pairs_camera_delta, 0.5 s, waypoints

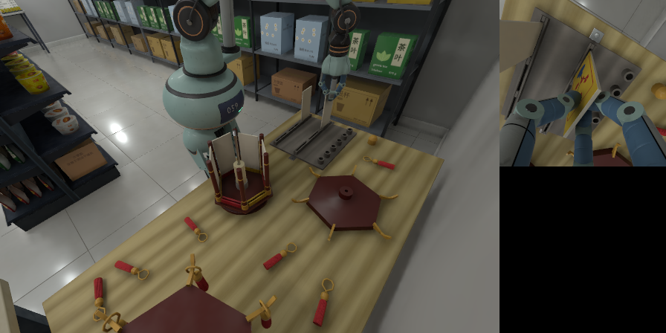R 301 -261 841, 8 71 70, 71 45 -54, 1, tips 0 -10 147, 5 5 146, -6 5 146. Base. Camera 562, -8 -72 -69

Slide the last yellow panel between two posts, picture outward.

position x=-51 y=+10 z=-88 rotation rx=+2.6 ry=+23.3 rz=+22.5 grip=+2 thumb thumb_x=+0 thumb_y=+14 thumb_z=-8 index index_x=-17 index_y=-11 index_z=-11 middle middle_x=+15 middle_y=-10 middle_z=-11 | base forward=+0 left=+0 turn_left=+0.0
